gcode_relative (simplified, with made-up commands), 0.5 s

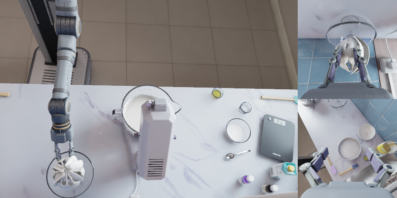R 634 -239 1142, 24 59 -77, 88 -48 -9, 106. L 727 262 948, 70 9 -71, -12 99 0, 31. Camera 910 464 2082, -38 10 -92, -4 99 12

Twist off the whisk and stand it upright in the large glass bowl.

T2 G91 G1 X0.6 Y-0.3 Z-7.1 A0.0 B0.0 C0.0 S0.0
